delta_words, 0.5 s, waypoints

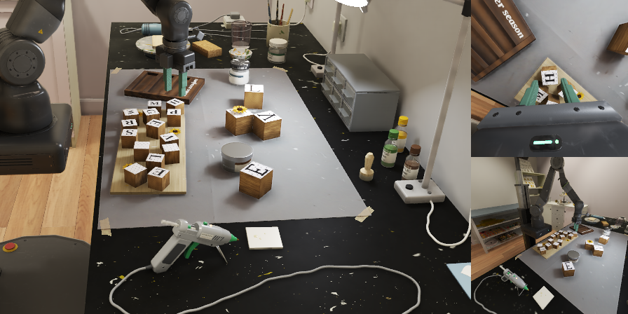R -140 677 1568, 0 100 0, 77 0 -64, 46. Base. Camera 764, 2 49 87, 100 -5 0

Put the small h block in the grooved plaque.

R down 46 near 4 B500500500
